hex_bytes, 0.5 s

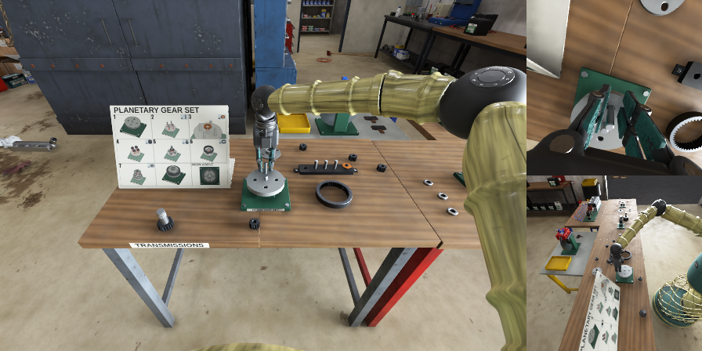R 8 498 662, 0 100 -4, 100 0 2, 24. Base. Camera 1448, 0 64 77, 100 0 0

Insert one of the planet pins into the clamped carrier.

7C67FA4A47FD932802FFF800800800
